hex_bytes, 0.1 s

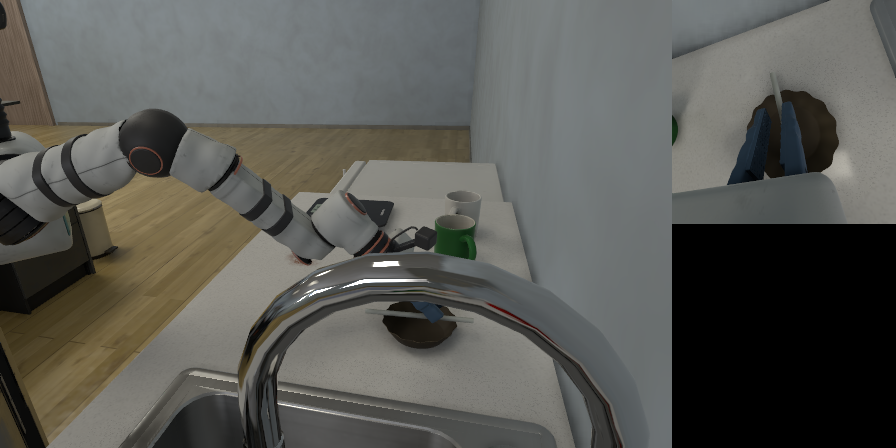R 135 410 585, 67 73 -16, -23 0 -97, 19. Camera 455, -2 40 92, 100 4 0

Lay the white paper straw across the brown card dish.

800800800800800800CA6
